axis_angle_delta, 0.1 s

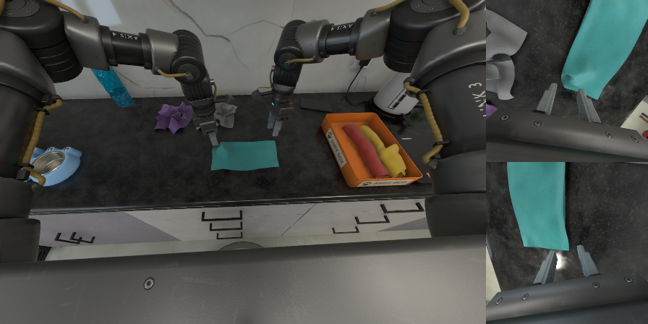R 572 -145 69, -14 8 -99, 97 22 -12, 40. L 541 83 67, -2 -7 -100, -99 -16 3, 39. Base. Head -3 56. Camera 121 -3 521, 56 -3 -83, -5 -100 0

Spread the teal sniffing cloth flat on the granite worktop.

right position: -0.1 0.3 0.1; rotation: 0.44 0.03 0.90 9.2
left position: -2.2 -0.1 0.1; rotation: -0.41 -0.35 0.85 7.7
base: 0.0 0.0 0.0
